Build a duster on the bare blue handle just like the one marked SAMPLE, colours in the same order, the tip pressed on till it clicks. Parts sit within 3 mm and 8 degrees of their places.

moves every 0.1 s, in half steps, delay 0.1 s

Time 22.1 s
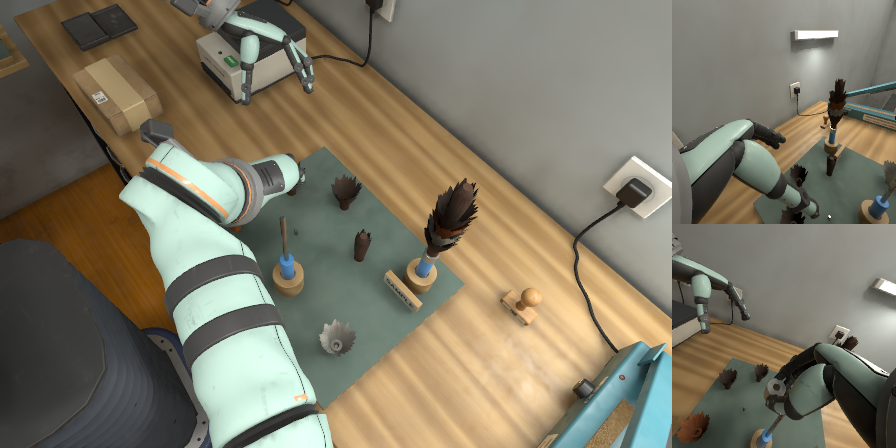C560 R488619326482591538590500543016t512524604i517553605m503551605e498580227 L487618371520579441405500468079t513507604i518416606m503415605e385589411

R511508483
hold
hold
hold
hold
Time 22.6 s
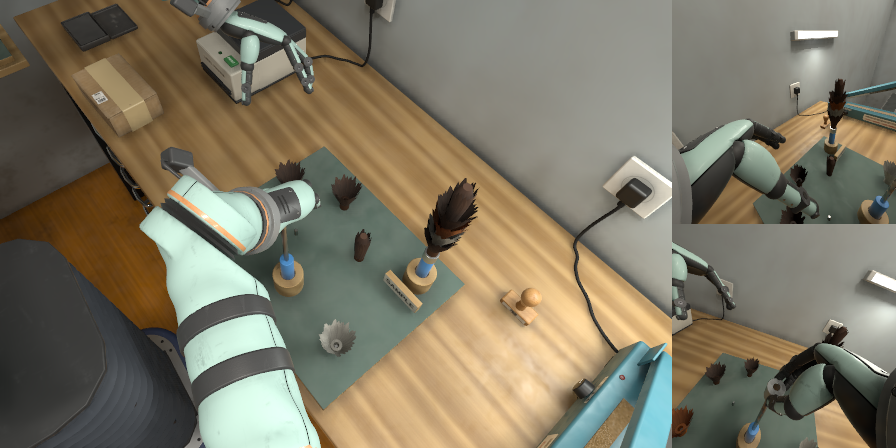C560 R491621323482591538591500542016t512524604i517553605m503551605e497581225 L487618371520579441405500468079t513507604i518416606m503415605e385589411

hold
R497504501
R498512504
R499516502
R500516500
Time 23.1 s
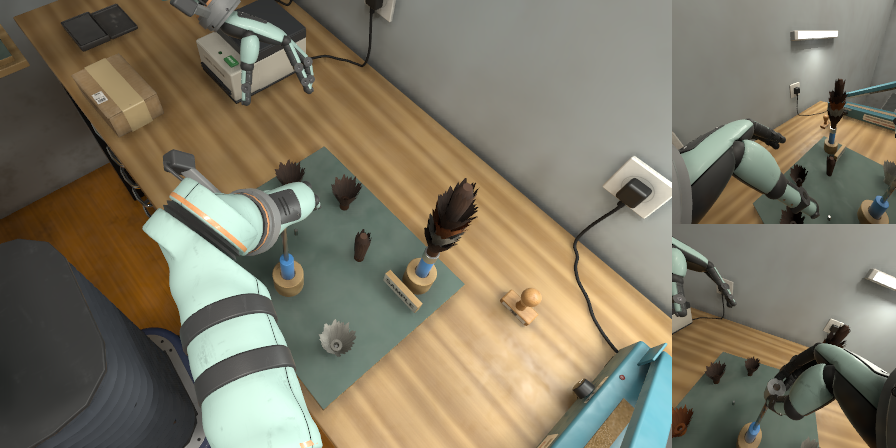C560 R491623324482591537591500542016t512524604i517553605m503551605e498583225 L487618371520579441405500468079t513507604i518416606m503415605e385589411

R498518499
R496524498
R496540498
R498554499
R498568499
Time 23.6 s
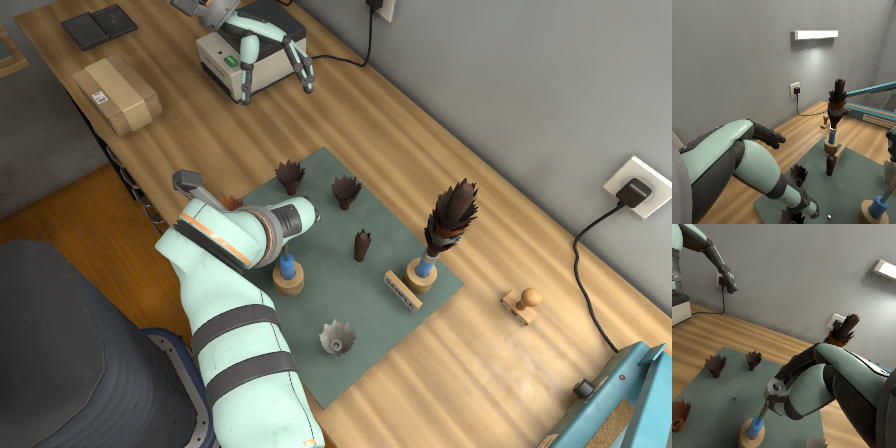C560 R491636324482591537591500542016t512524604i517553605m503551604e499589226 L487618371520579441405500468079t513507604i518416606m503415605e385589411

R498578499500500500500
R498580499
R496572498e503544508
R496556498
R498536499
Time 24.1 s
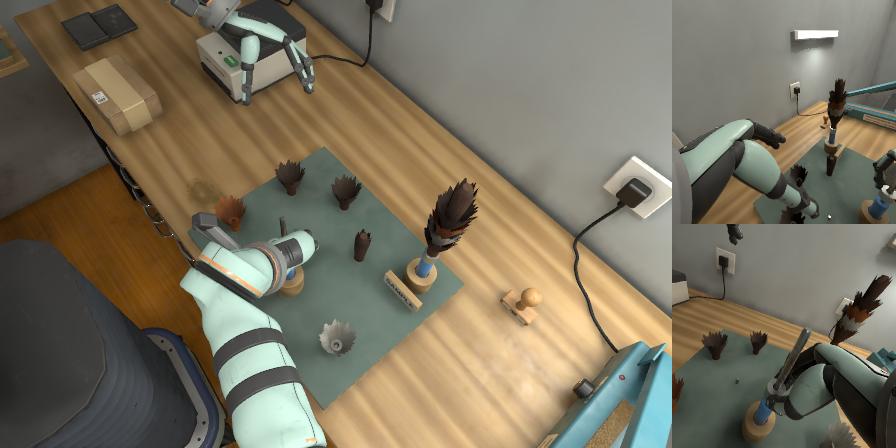C560 R491654324482591537591501542016t512524604i517553605m503551604e500601227 L487618371520579441405500468079t513507604i518416606m503415605e385590411

R498514499
R498502499
hold
hold
R499498497t501505499i500496499 L494524503502488501500
R502496492t501500500i500499500m500499500 L491552509502478501500
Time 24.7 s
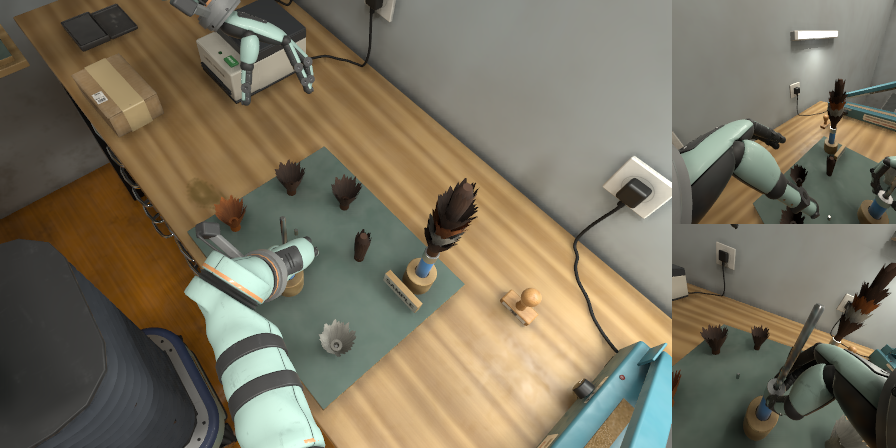C560 R491656324482591537591500542017t513523604i517553605m503551604e500603227 L486620371521579442406500465079t513507604i518416606m503415605e384590411

R510490472t500499500i500501500m500501500 L487572511502470501500
R522480453t500499500i500502500m500502500 L487584511504466502500
R536462444504498502500t499498500i500503500m500504500 L487588511504464502500
R548446446507498504500t500492500i500509500m500510500 L487586511504464502500
R556432466511498506500t500487500i500513500m500515501 L487582511504466502500
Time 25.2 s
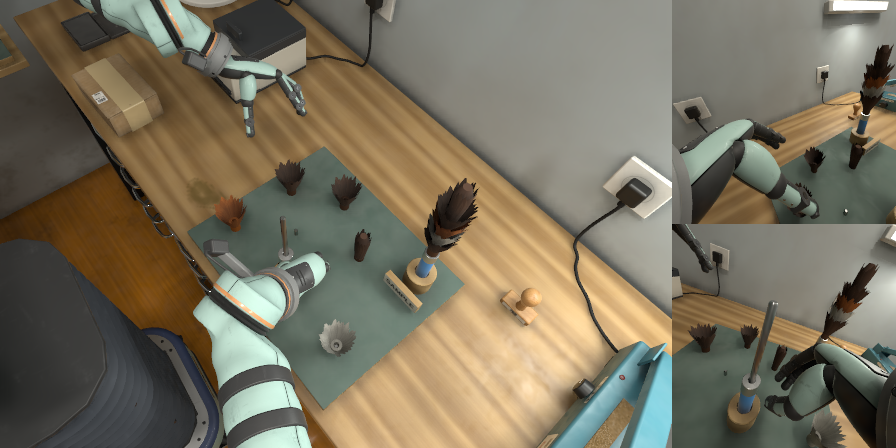C560 R498651314481590539591500543022t513521604i517556606m503554604e494594212 L484641375535580452420500440079t513507604i518416606m503415605e382600412

R559422486512498506500t500483500i500516500m500517501 L490576511504468502500
R558416497514498507500t500482500i500517499m500519500 L493558510504476502500
R556418497514498507500t500483500i500518500m500519500 L494538508502484501500
R552422496515498506500 L496518503
R547430495513498505500
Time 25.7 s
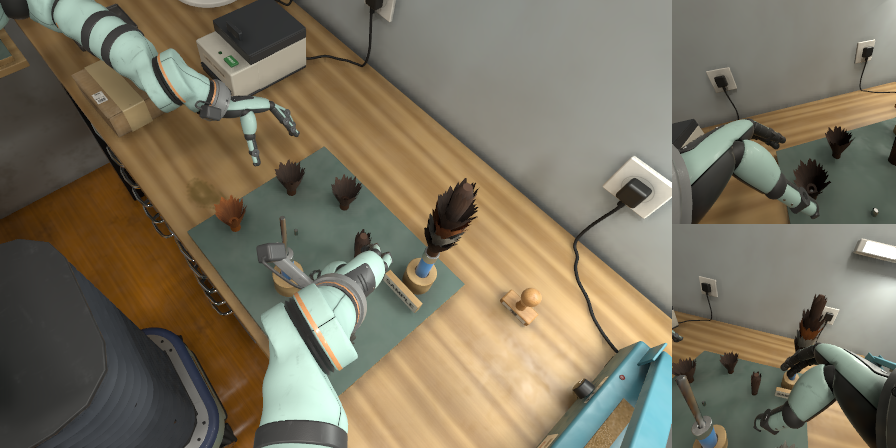C560 R514630310475583549590501544075t513496605i517584606m503582606e489584205 L483658378544582463435500424079t513507604i518416606m503415605e383611411

R536446496510500503500
R522464498507500504500
R509480500 L497496501500498500500
hold
hold
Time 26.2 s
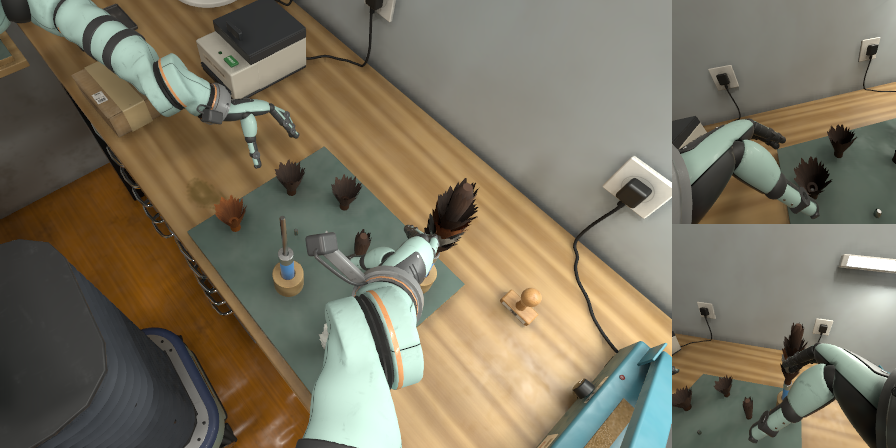C560 R521619310472579555589501545080t513493604i517584606m503586605e489582205 L483658378544582463436500423079t513507604i518416606m503415605e383611411

hold
hold
hold
R497498501 L497498501
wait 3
L506512492t500494500i500502500m500505500e513506493
L516530486500502500500i500502500e525518486
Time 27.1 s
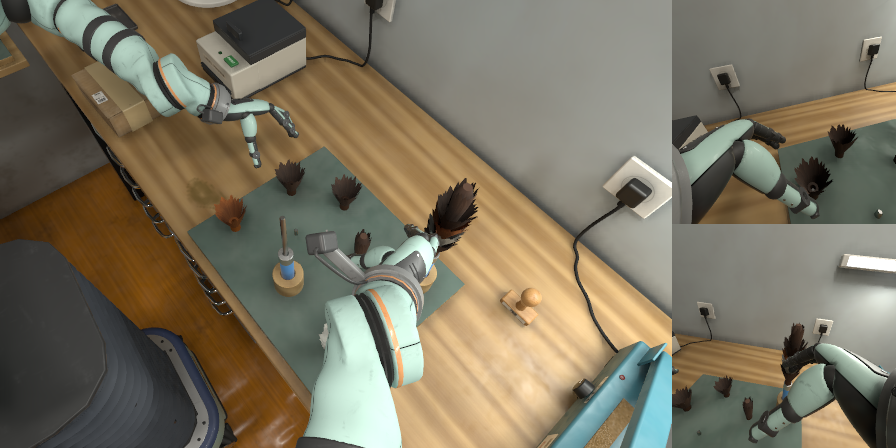C560 R521619310472579555589501545080t513493604i517584606m503586605e489582205 L484659377544582463436500423076t513505605i518417606m503416605e384611410

R498498499 L521540482i500501499m500505500
L522542480t500497500i500498499m500504500
L516532483i500497498
L507522490i500495498m500501500
L502510496t500496501m500501500
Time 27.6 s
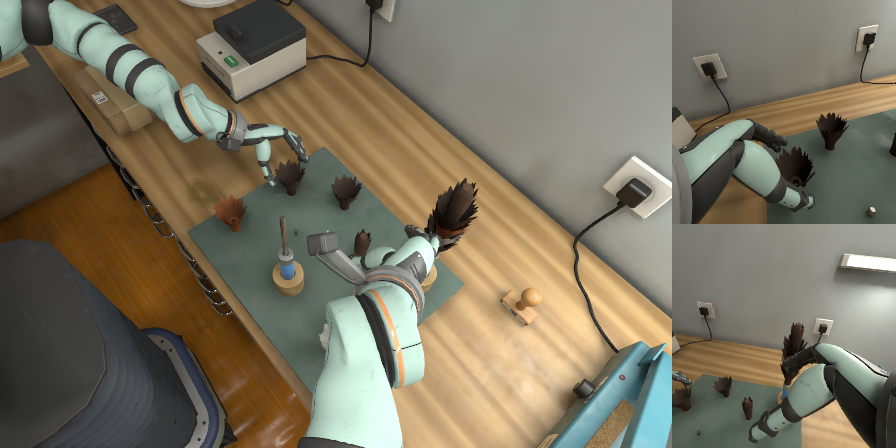C560 R521620310472579555589501545080t513493604i517584606m503586605e489582205 L489669373543582463435500424065t513499605i517421607m503422605e390619406

R496496500 Lt499500500i500494498m501500500
Lt500501500i500497499m501500500
Li500498499m500499500
Li500498499m499500500
hold
Lt500496500i501501498m500505500
L498498499t500490500i501496499m500510500
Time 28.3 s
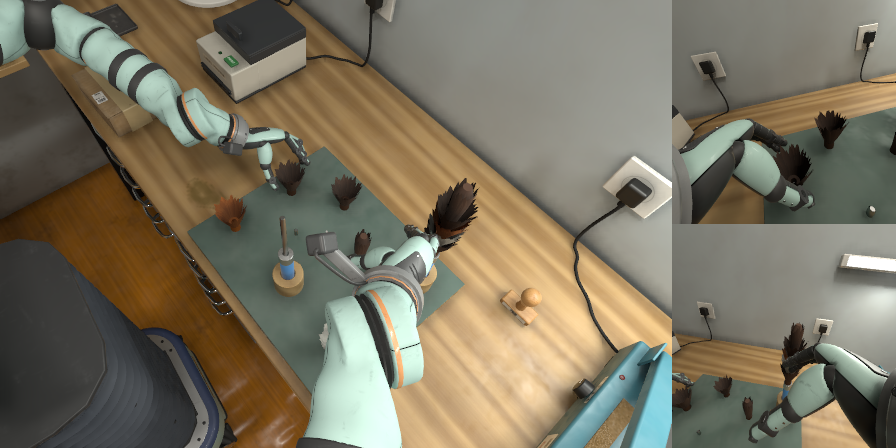C560 R521620310472579555589501545080t513493604i517584606m503586605e489582205 L489670373543582463435500424064t513499605i517421607m503423605e390619406

Lt500490500i500492498m500512500
Lt500491500m500511500
Lt500500499i500499500m500500499
Lt500498500i500505501m500500499
Lt500494499i500508501m500502499
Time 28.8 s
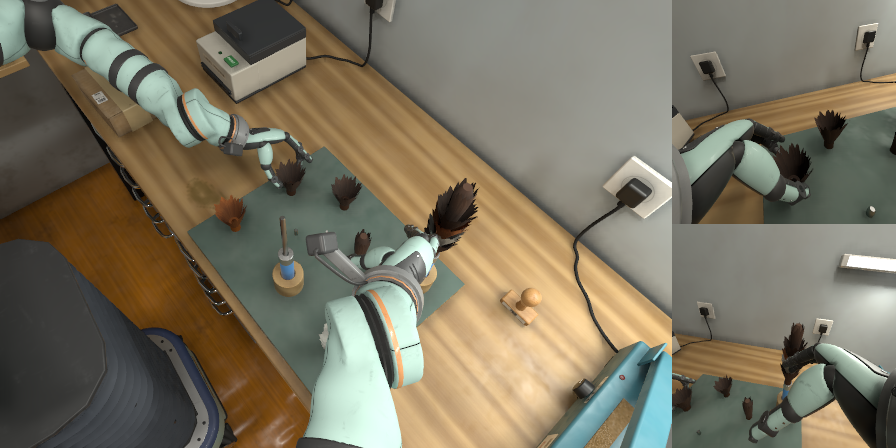C560 R521620310472579555589501545080t513493604i517584606m503586605e489582205 L489670373544582463435500424056t513492605i518416606m503431605e390619406

Lt500491499i500507501
Lm500504500
L497496501501498498500t500492499i500505500m501507499
Lm501509499
L498496499
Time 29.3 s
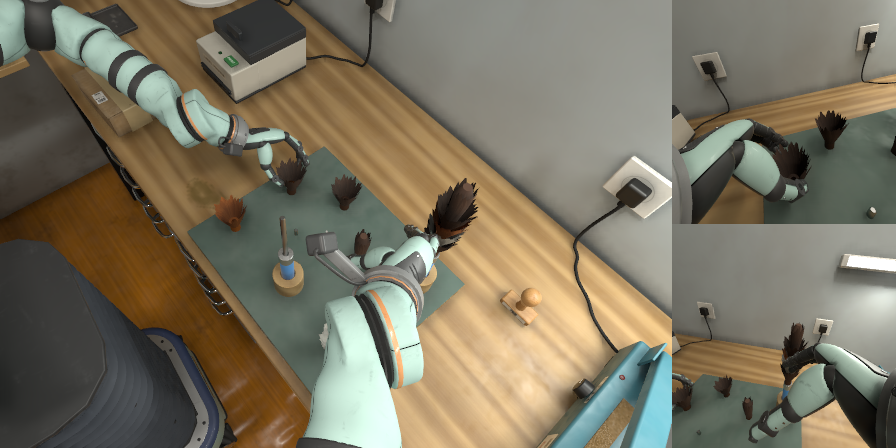C560 R521620310472579555589501545080t513493604i517584606m503586605e489582205 L489670373544582464436501423047t514488604i518425607m503431605e390620406

Lt499492500i500502500m500509499
Lt499491500
Lt499490499
hold
L497486501
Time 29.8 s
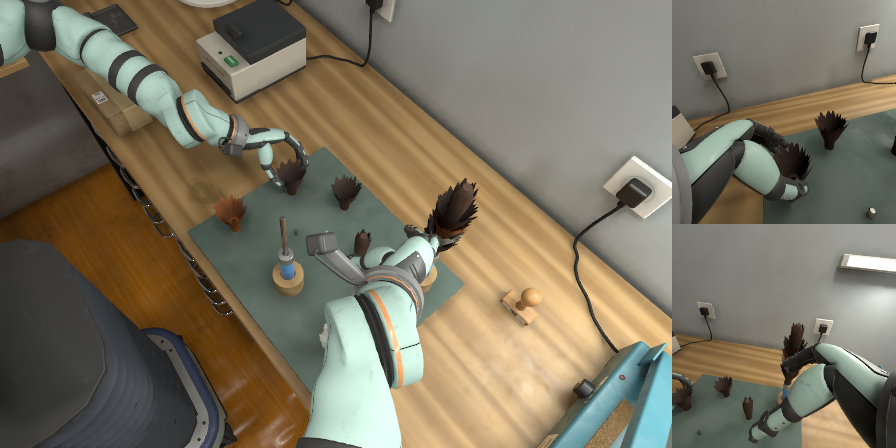C560 R521620310472579555589501545080t513493604i517584606m503586605e489582205 L489670373544582463436501423047t513488605i518426606m503431606e390620406

L497458501
L497432496e506456510
L498412486e511442508
L500402475
L500402462
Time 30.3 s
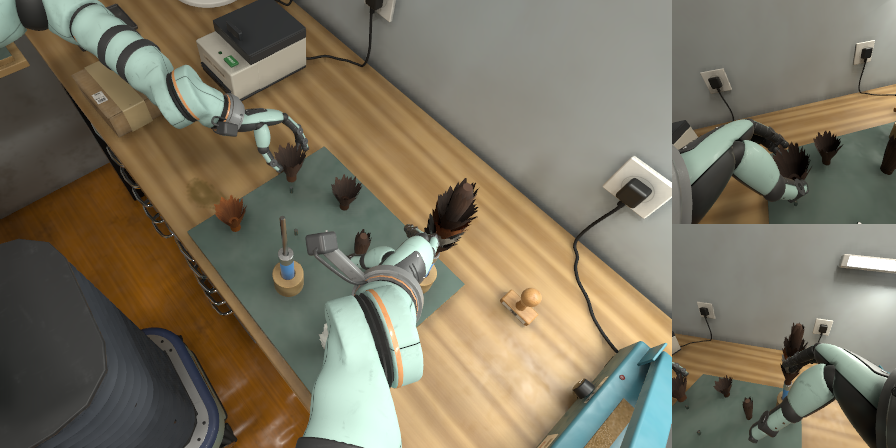C560 R521620310472579555589501545080t513493604i517584606m503586605e489582205 L489649369545582464436501423047t513488604i518426606m503431606e392608408

L498406452499502502500
L498410447
L499410445e534440482
L499408445502500501500
L498408447
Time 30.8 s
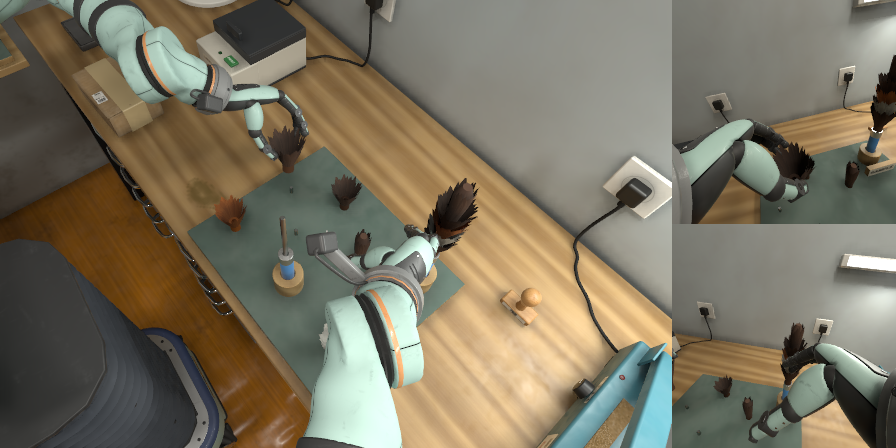C560 R521620310472579555589501545080t513493604i517584606m503586605e489582205 L490624355544582464436501423046t513488604i518426606m503431606e400593404

L499410445
L498414443499502502500
L499424432
L501446424502500501500
L500482419
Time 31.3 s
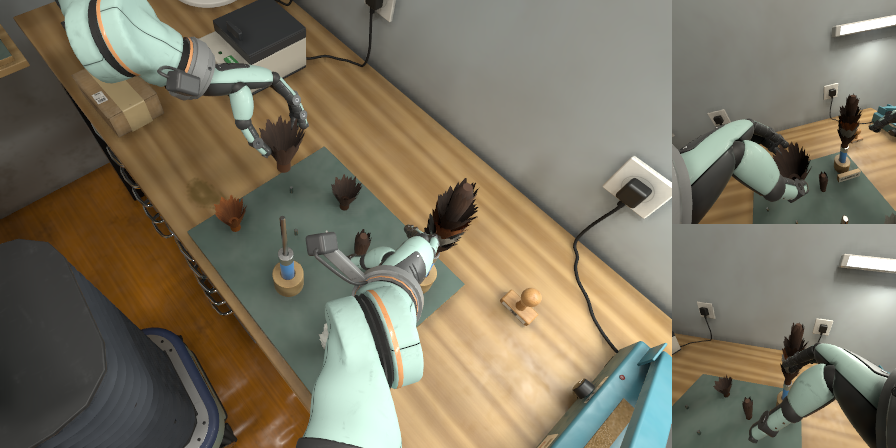C560 R521620310472579555589501545080t513493604i517584606m503586605e489582205 L490606338543583464435500424046t513488604i518426606m503431606e409577394

L498506427m501509498
L498512447
L498510470498502499500
L496504487
hold
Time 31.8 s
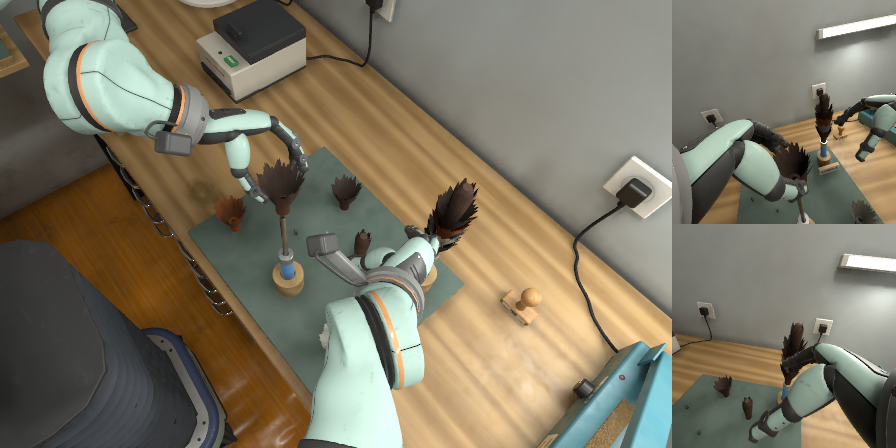C560 R521620310472579555589501545080t513493604i517584606m503586605e489582205 L490609325543583464435500424047t513488604i518426606m503431606e416576386

hold
hold
hold
L496506498502500501500
L496514498
L496516500502500501500
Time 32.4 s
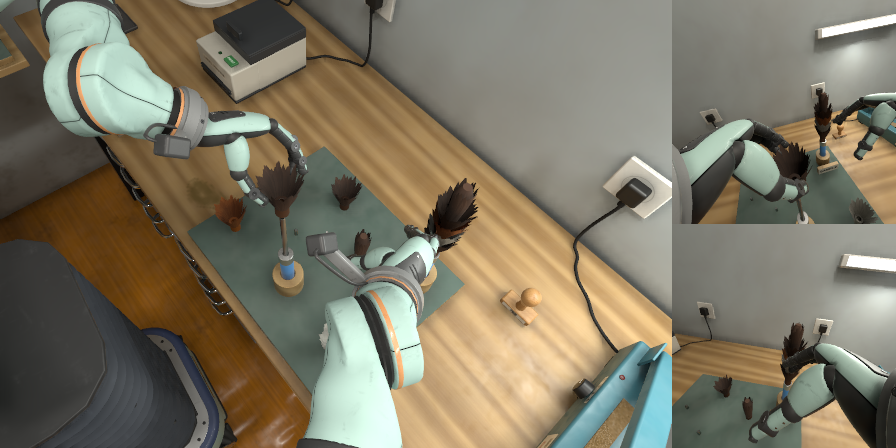C560 R521620310472579555589501545080t513493604i517584606m503586605e489582205 L490610325542583464435500424047t513488604i518426606m503431606e416577386

L496516500
L497520501
L497526501
L497534501
L497544501
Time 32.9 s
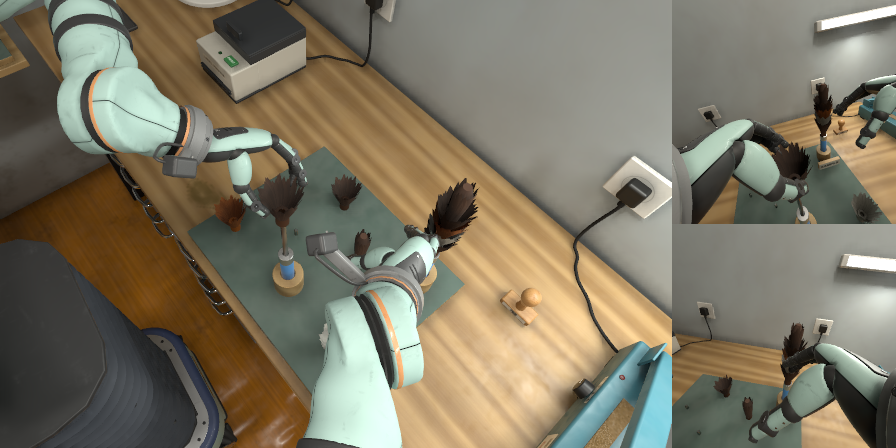C560 R521620310472579555589501545080t513493604i517584606m503586605e489582205 L490619325542584465435501424047t513488604i518426606m503432606e417581386

L496558500
L496566500
L495566502
L497558501
L497542501
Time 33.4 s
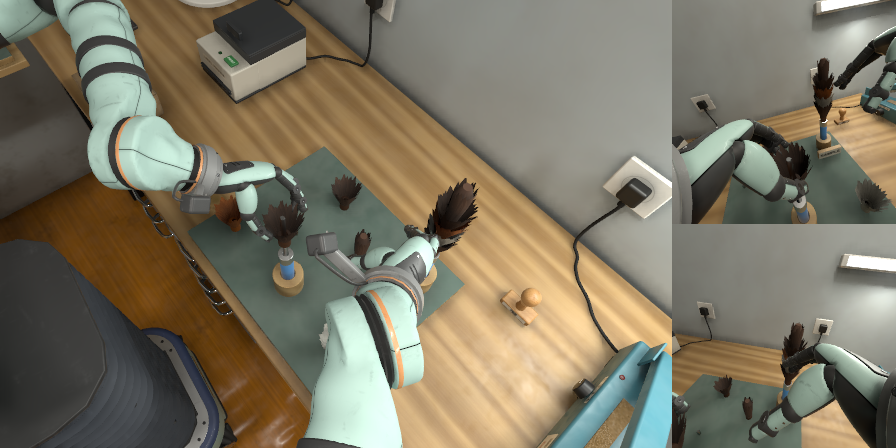C560 R521620310472579555589501545080t513493604i517584606m503586605e489582205 L490636325542584465435501424047t513488604i518426606m503432606e419593386

L496528500
L496512500
hold
hold
hold
R493522487499498497500 L496498503t499493500m500507499
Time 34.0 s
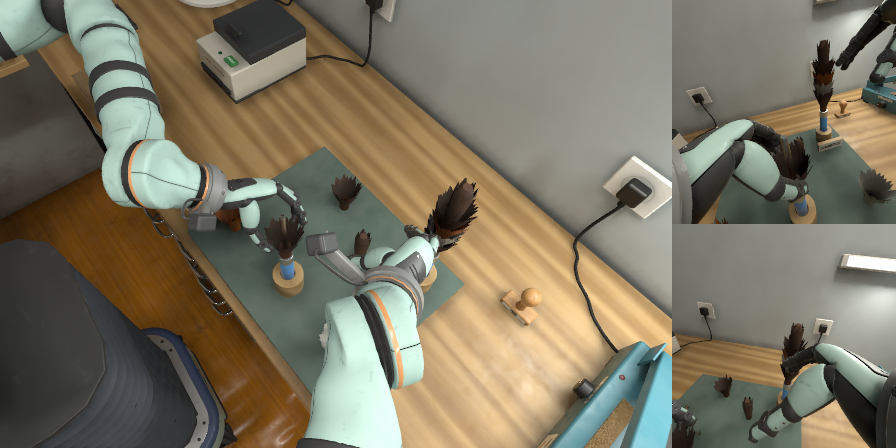C560 R521620310472579555589501545080t513493604i517584606m503586605e489582205 L490640325542584465435501424047t513488604i518426606m503432606e419596386

R490550472 L491496504t500498500m500502500
R486568461498498499500 L472488519t500501500i500499500m500499500e483488520
R483578455496496498500 L457480539i500498500m500498500e464480542
R482584452496496498500 L456470558498510499500t500502500i500497500m500497500
R484584453496496498500 L466462570496520498500t500508500i500494500m500492500
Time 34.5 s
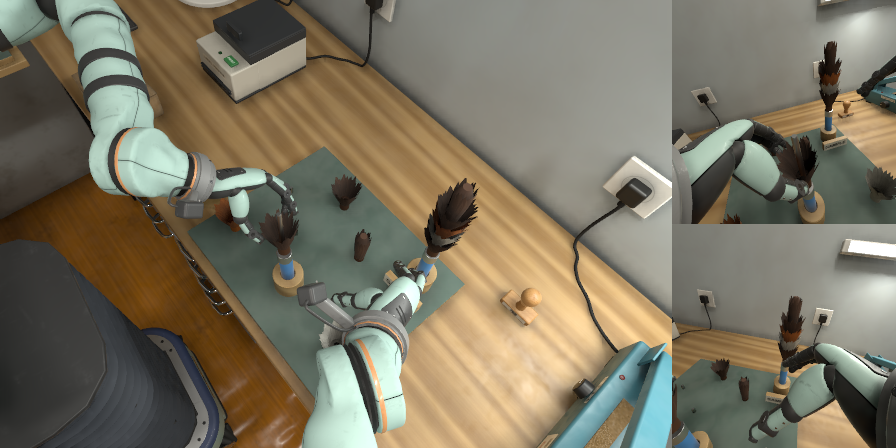C560 R518639299472580553588500548080t513493604i517584606m503586605e485585198 L483637333541583463432501426049t513489605i518424607m503430606e411593395

R485580456496496498500 L488458570496528498500t500514500i500491499m500488500
R485572460496498498500 L510458564496534498500t500516499i500490498m500486499
R489554469 L519456559495536497500t500511499i500492498
R493534478498498499500 L517456558495536497500
R494516490 L516458556495534497500t500502500
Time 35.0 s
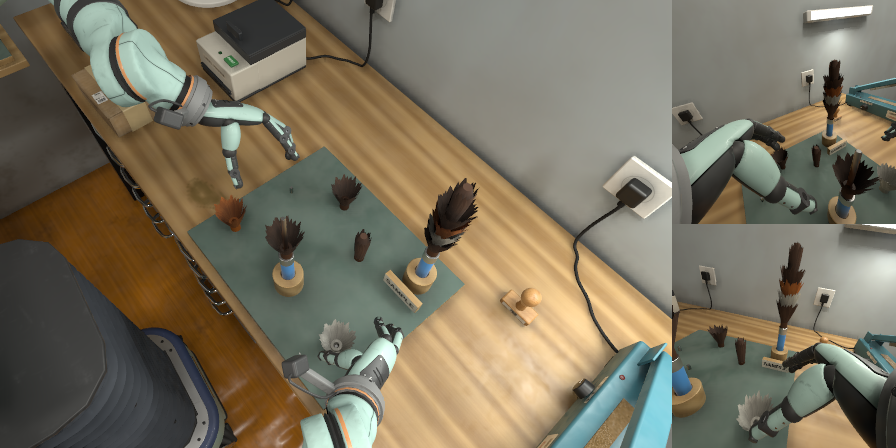C560 R516657289472582550587499550080t513493604i517584606m503586605e482589195 L485626350529581449413499450080t513507604i518411604m503415605e393590408

L514462550496530495500
L511472540497522496500i500502500
L507480526497514496500i500503501
L501488512498508499500
L498494504
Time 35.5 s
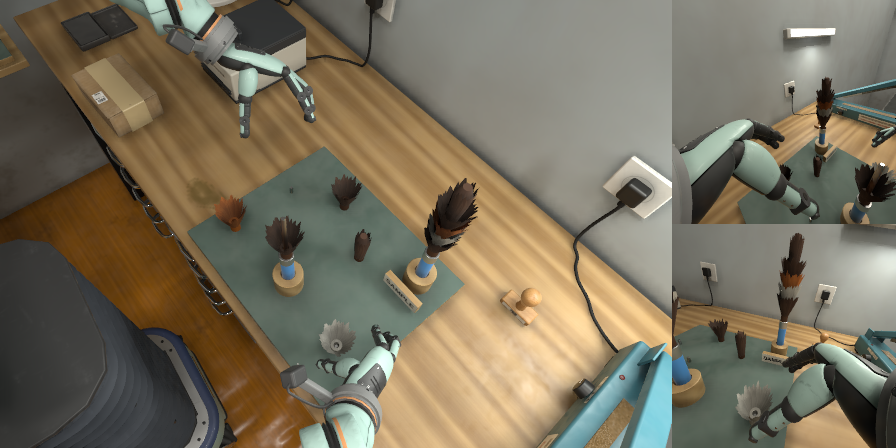C560 R515658289472582550587500550080t513493604i517584606m503586605e482589195 L488620359521579442406500467080t513507604i518413605m503414605e389589409

hold
hold
R493514510t500503500i500501500m500498500
R485530519500502500500t500505500i500498500m500496500e518530516
R483538525t500505500m500495500e518542516 Le501496498
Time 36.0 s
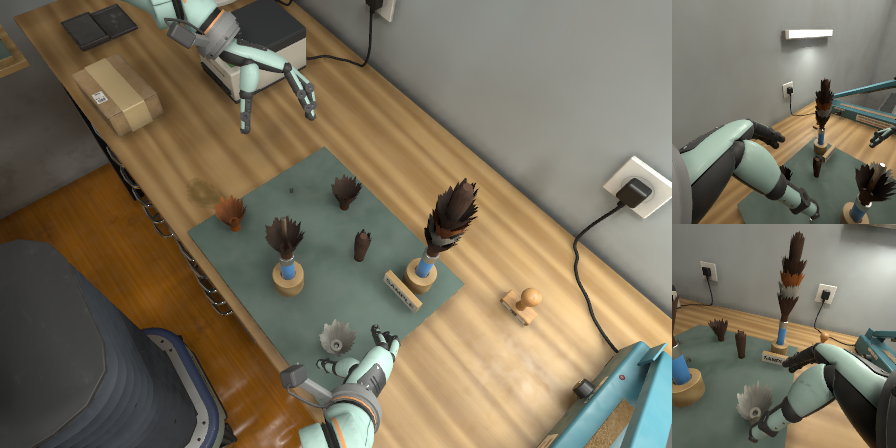C560 R514662291472582550587500549075t513496605i517584606m503584605e484592196 L488619359520579442405500468080t513507604i518414605m503414605e389589409

R482540527t500504500i500498500m500495500
R485534519t500503500i500497499m500496500
R489524512
R493510505i500497500
Rt500505501i500499501m500498500
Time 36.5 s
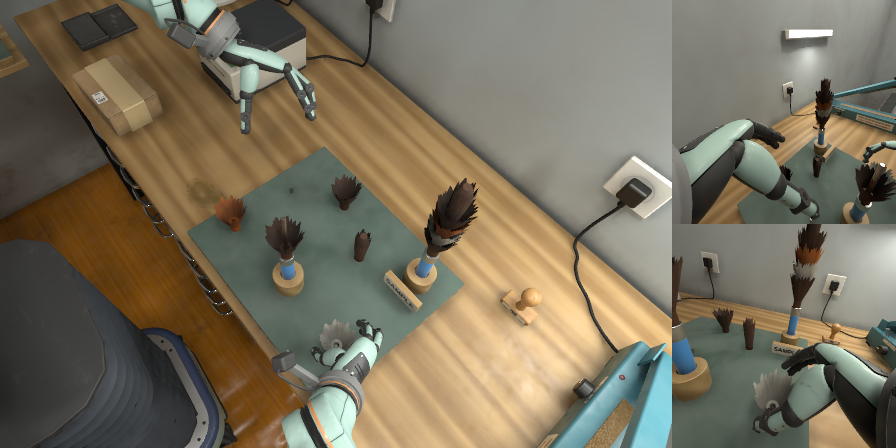C560 R512670296472582550587500549066t513501605i517579605m503579605e486602198 L488619359520579442405500468080t513507604i518414605m503414605e389588409

Rt499500500i500499500m500499500
Rt500499500
Rt500500499m500497500
Rt500506500i500495500m500492500
Rt500511500i500490500m500488500
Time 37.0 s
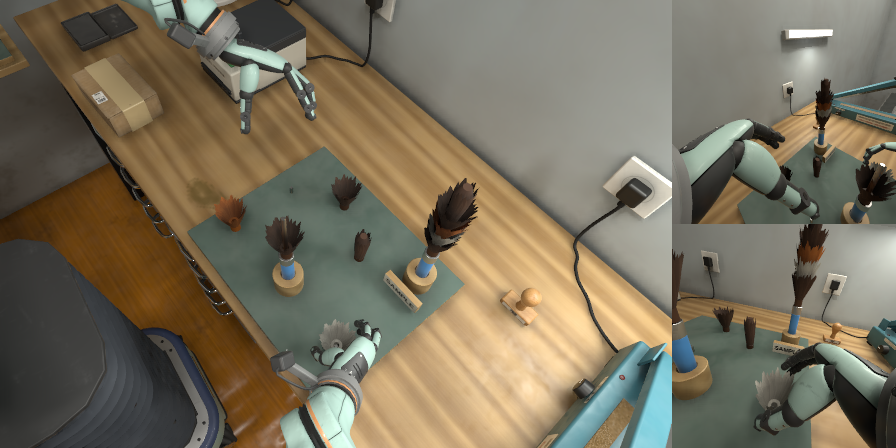C560 R512670296472582550587500549056t513505605i517575605m503572605e486602198 L488619359520579442405500467080t513507604i518414605m503414605e389588409

R497498501499500502500t500512500i500488500m500488500
Rt500510500i500489500m500495500
Rt500501500i501500500m500500499
Rt501506500i500499500m500499499
R496492498t501511499i500496499m500498499
